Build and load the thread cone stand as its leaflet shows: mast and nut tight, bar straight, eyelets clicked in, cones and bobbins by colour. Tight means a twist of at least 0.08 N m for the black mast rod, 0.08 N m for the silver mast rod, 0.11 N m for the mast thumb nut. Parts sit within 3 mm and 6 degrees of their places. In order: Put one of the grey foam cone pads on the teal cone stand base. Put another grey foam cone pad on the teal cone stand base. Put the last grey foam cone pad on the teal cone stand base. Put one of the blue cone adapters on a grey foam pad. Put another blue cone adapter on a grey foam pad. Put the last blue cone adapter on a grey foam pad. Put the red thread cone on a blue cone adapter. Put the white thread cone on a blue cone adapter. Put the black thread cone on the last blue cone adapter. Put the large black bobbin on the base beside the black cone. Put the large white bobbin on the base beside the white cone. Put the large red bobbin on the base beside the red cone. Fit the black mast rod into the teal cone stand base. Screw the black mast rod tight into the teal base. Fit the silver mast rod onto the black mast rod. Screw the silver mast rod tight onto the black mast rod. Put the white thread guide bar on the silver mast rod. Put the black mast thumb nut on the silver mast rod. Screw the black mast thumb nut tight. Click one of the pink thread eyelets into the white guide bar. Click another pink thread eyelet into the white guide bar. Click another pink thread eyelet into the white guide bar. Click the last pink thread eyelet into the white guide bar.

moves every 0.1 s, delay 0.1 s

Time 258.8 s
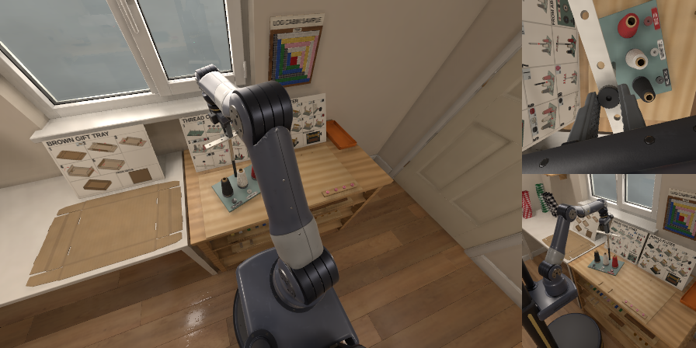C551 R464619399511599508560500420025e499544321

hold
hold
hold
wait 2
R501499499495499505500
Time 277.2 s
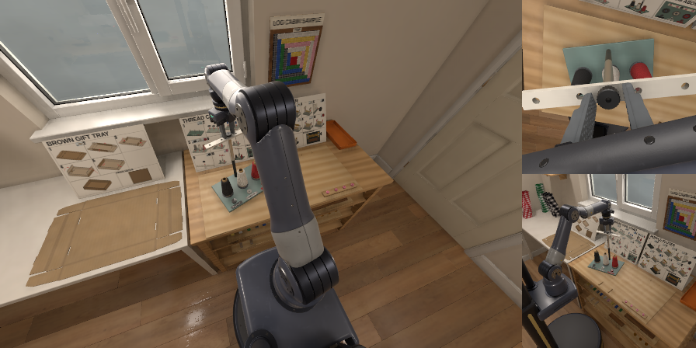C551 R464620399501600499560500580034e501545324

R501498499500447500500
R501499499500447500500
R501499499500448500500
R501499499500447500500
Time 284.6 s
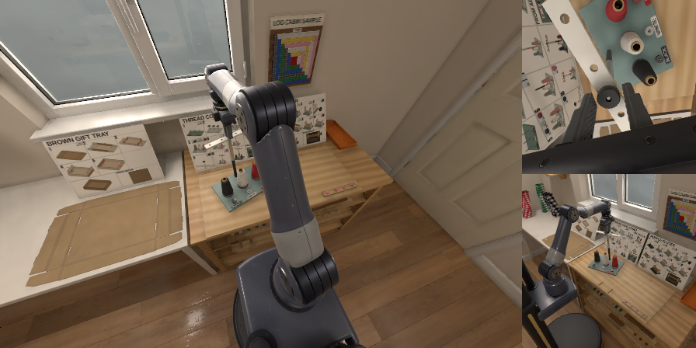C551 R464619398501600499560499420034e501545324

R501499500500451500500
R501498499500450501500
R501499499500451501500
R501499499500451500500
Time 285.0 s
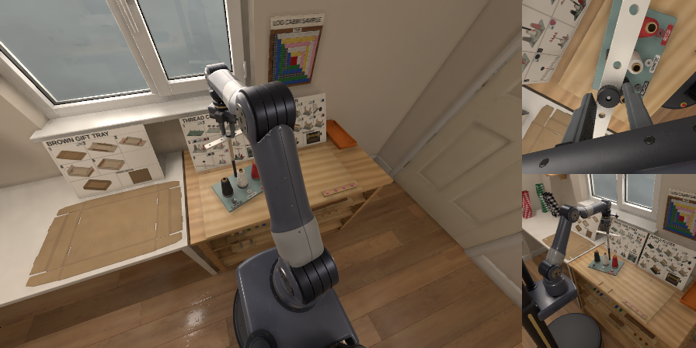C551 R464619399500600499596499474034e501545324

R501499499500451500500
R501499499500451500500
R501500500500455500500
R501499499500472500500
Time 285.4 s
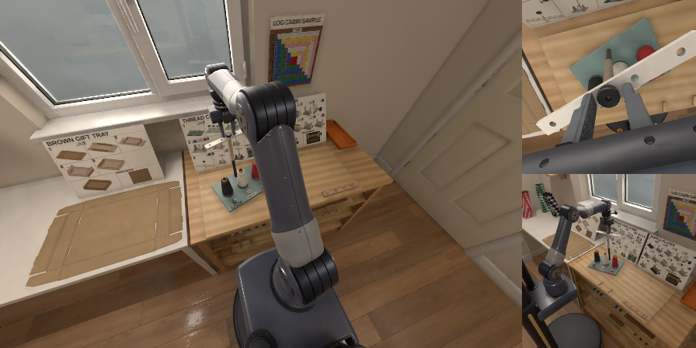C551 R464619399500600499586500552034e501545324

R501499499500490500500
hold
R501500499500500500484
hold
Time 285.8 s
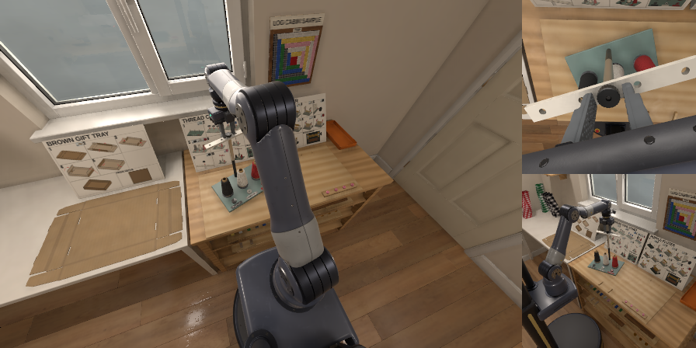C551 R464620399501600499581500559033e501545324

R501499499
hold
hold
hold
R501499499500520500504
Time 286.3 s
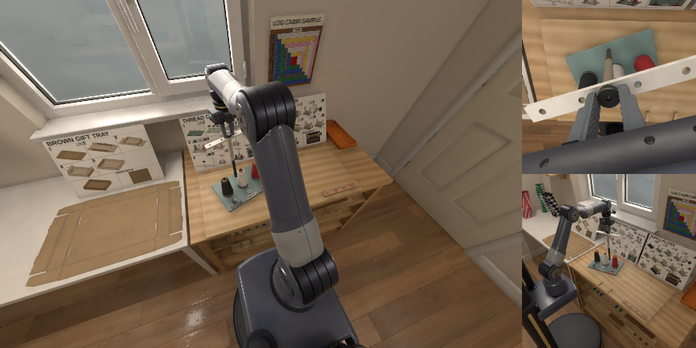C551 R464620398501600499581500559025e501545324

R501499499500540500500
R501499500500547500500
R501499500500548500500
R501499499501548500500
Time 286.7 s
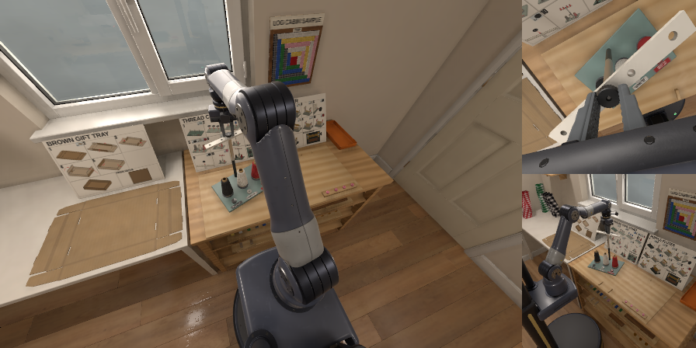C551 R464620399500600498600500497025e501546324

R501499499501548500500
R501499499500548500500
R502499500500548500500
R502499499500547500500
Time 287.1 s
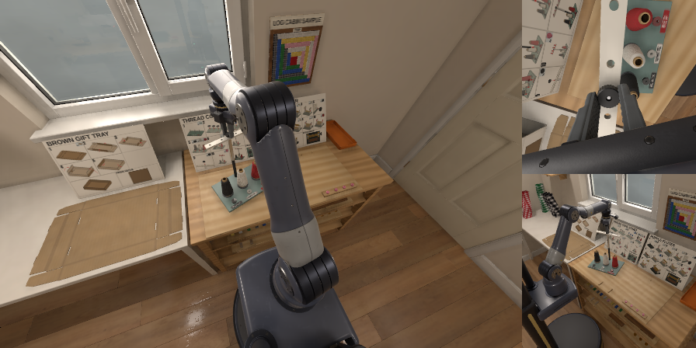C551 R464620399500600499573499432025e501545324

R501499499500548500500
R501499499500547499500
R501499499500547499500
R502499499500548500500
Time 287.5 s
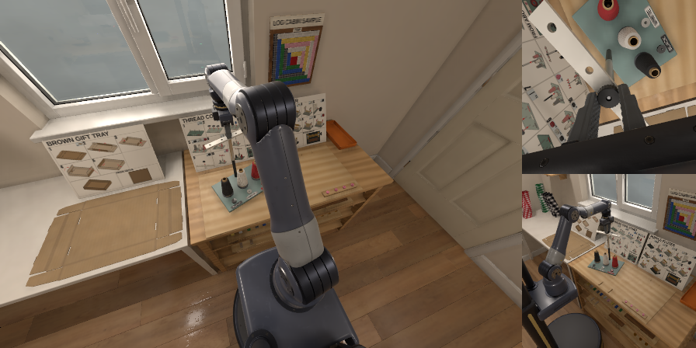C551 R464620399501600499510499400025e501545324

R502499499500545500500
R501499499500528500500
hold
R501499499500502500500
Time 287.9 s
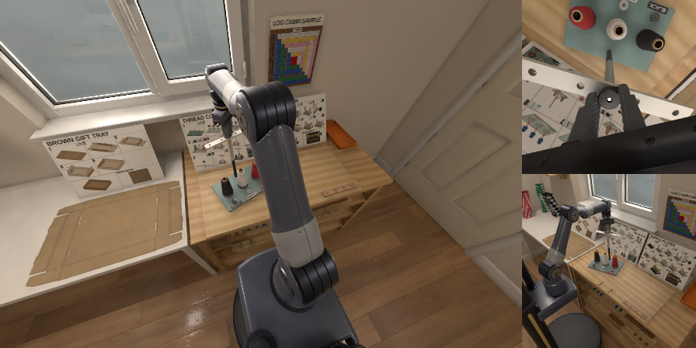C551 R464620399501600499468499405025e501545324

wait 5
R500500499
hold
hold
R501500499500513500500
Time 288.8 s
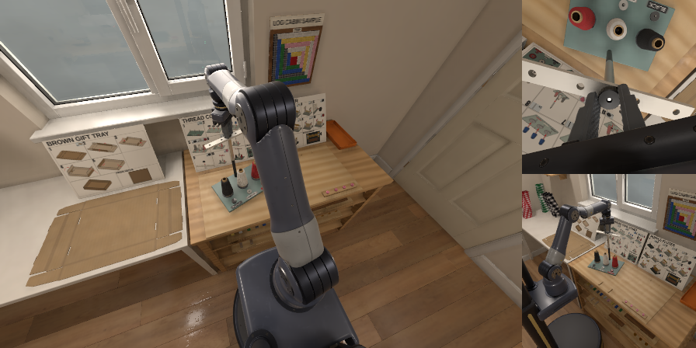C551 R464620399501600499467499406025e501545324

R501500499500524500500
R501500500500518500500
hold
hold
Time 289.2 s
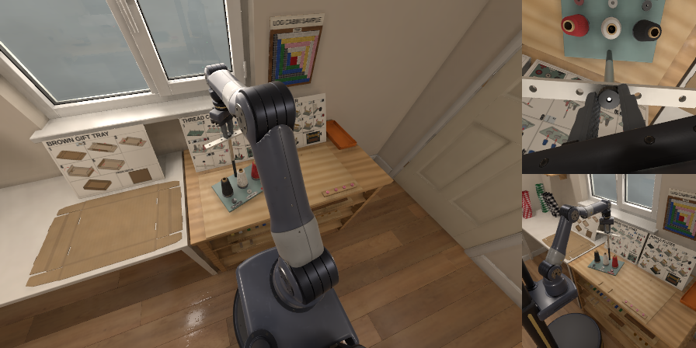C551 R464620399501600499446499416025e501545324

R501500499500501501513
hold
hold
hold
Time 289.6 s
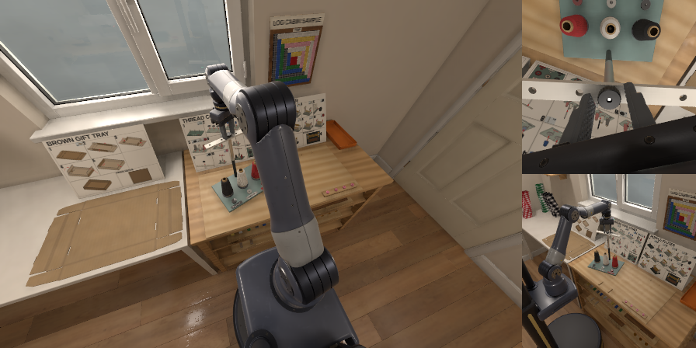C551 R464620399500600499446499416038e501545324

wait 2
R502489499
R505479498
R521479495500499500500
R537488493
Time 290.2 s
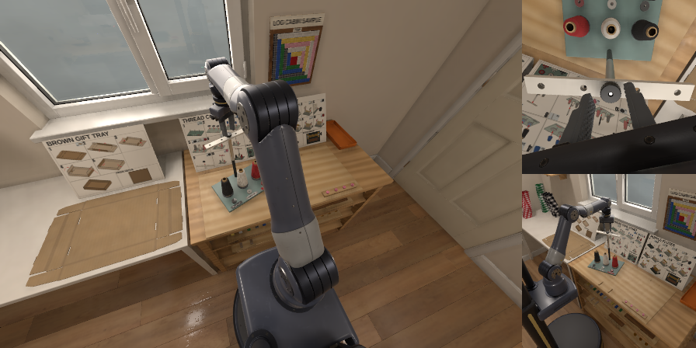C551 R468614398500600499446499416038e503543322

R547505491501498500500
R550521491
R551528491500498499500
R550528491500498499500
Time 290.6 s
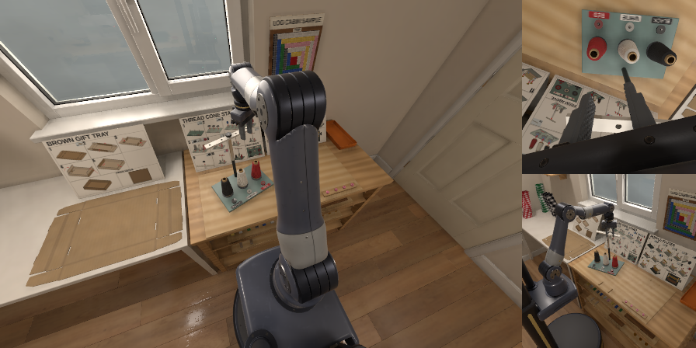C551 R489621394500600499448499414038e513537317

R551528490500498500500
R551528490500498500497
R550528491500498499500
R550528491500498499500
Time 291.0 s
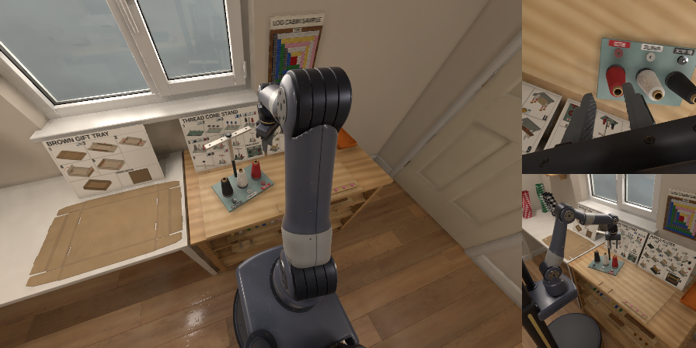C551 R508632391500600499451499413035e519536315

R550528491
R551528491501498500500
R551529490
R551529490500498499500
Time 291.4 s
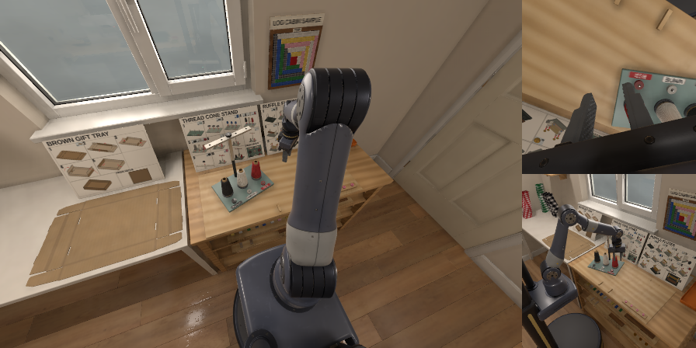C551 R530644387500600500453500412035e527536317

R550528491500498499500
R550527491500498499500
R550528490500498499500
R551529491500498500500
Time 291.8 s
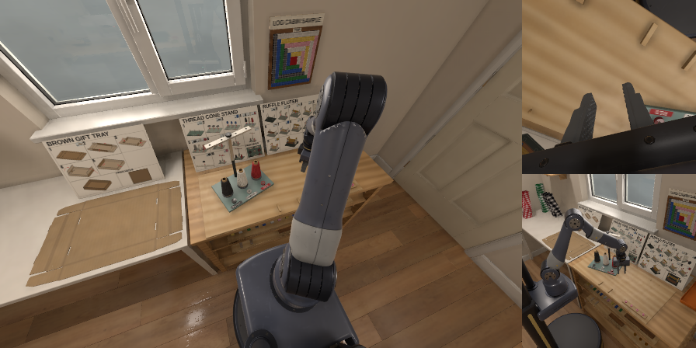C551 R552657383500600500456500410035e536540322

R551528491500498500500
R551528491
R550528491501498499500
R549528491501498499497
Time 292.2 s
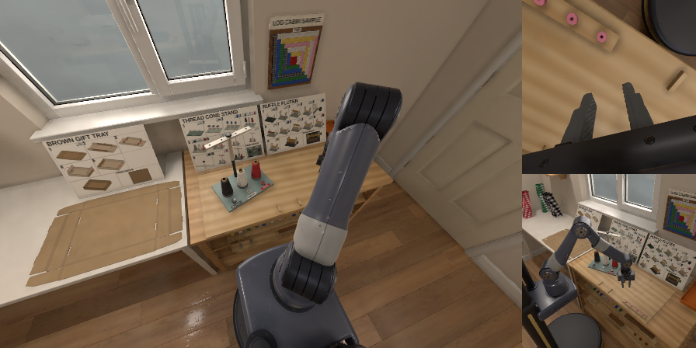C551 R574670379500600500458499409035e549547327

R548528491500498499500
R545527491
R530524494
R514519497
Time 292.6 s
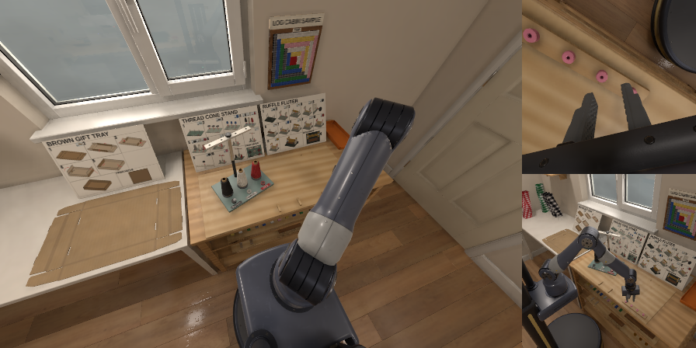C551 R594682375500600500461500408032e563556330

R504511499
hold
hold
R500499500500499500500
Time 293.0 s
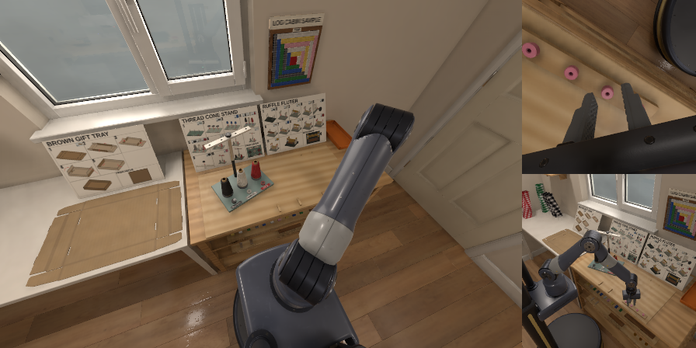C551 R596687375500600500461500408032e567561332

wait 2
R499499499
hold
R499502500
R498507502
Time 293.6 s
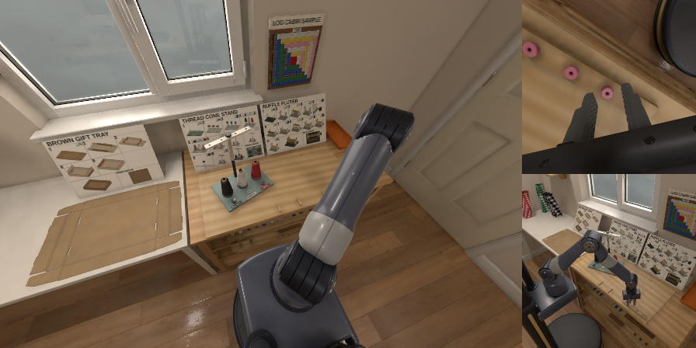C551 R596687375500600500461500408032e567561332

R498510502501501500500
R499509501
R499506500
hold
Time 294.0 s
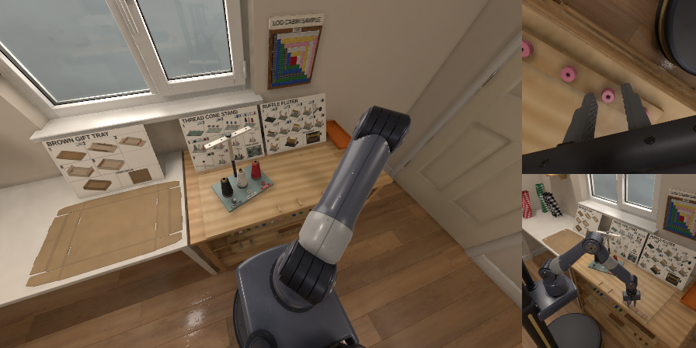C551 R595691376500600501461501408032e567563334

hold
R500499499500500500475
hold
hold
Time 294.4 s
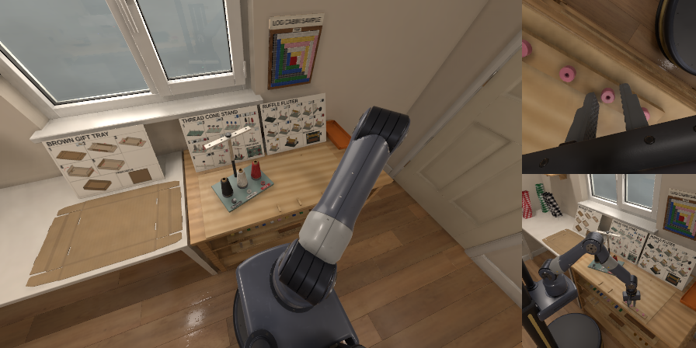C551 R595691376500600501461501408019e567563334

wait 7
R499500500
hold
hold
hold
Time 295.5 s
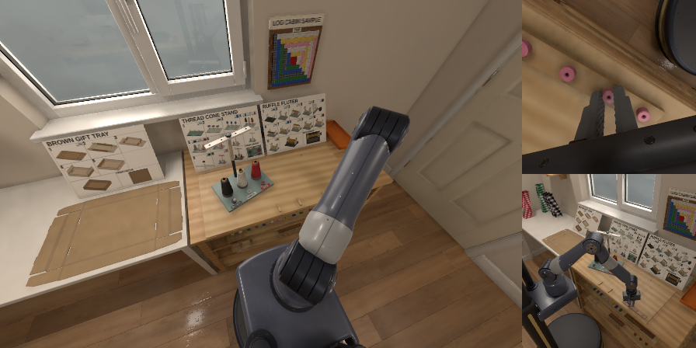C551 R595691376500600501461501408014e567563334

R497490499
R492479500500499500500
R475473501500497500500
R459472502500496500500
R450472503500495500500
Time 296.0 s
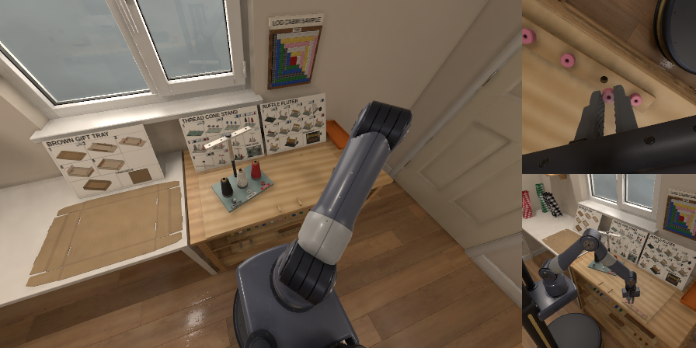C551 R588682377500600501463501407014e559555331

R448472503500495500500
R447473502499495501500
R448473502499495501500
R448473503500495501500
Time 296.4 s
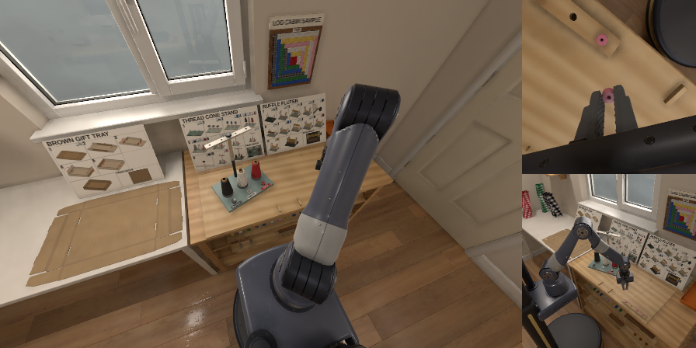C551 R568672378501600500469501405014e548547327

R448473503500495501500
R448473503500494500500
R447473503500494500500
R448473503500495501500
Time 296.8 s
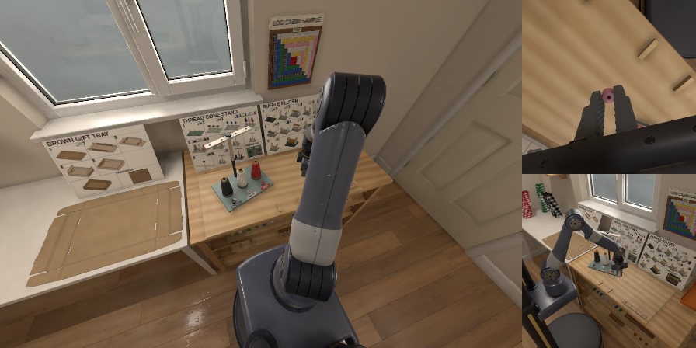C551 R546660379501600500478501403014e535539321

R449473503500495501500
R447472503500495501500
R448473503500495501500
R448473503500495501500
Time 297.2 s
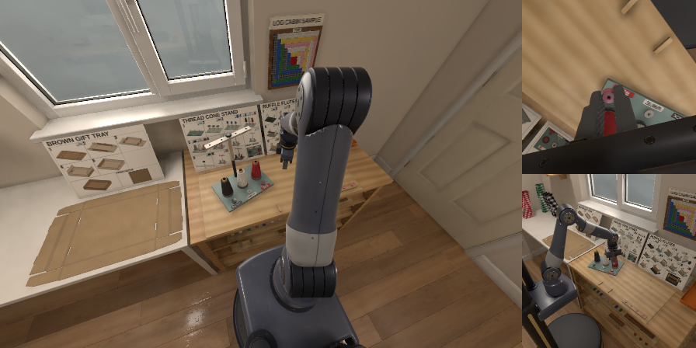C551 R520646381501600501486501401014e523535314

R448473503500495500500
R448473503499495500500
R449473503499495501500
R449473503500495501500
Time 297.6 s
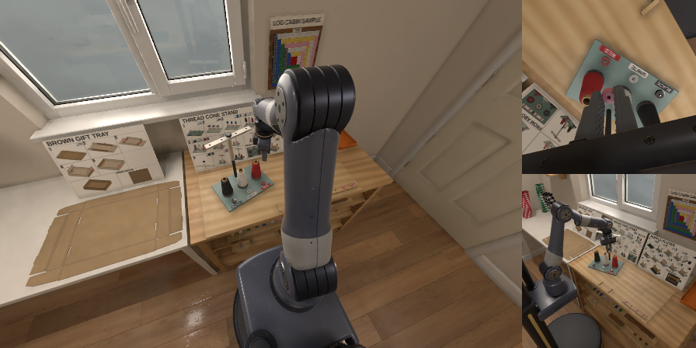C551 R500636382501600500493500400014e517534311

R449473502500495501500
R448473502500494501500
R448473503500494500500
R448473503500495500500
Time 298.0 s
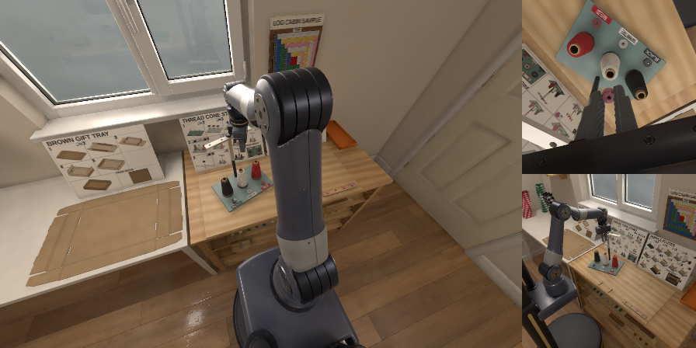C551 R477624384500600500501500400014e509535311

R450474503500495501500
R451478502500495501500
R454486502500495501500
R469501502
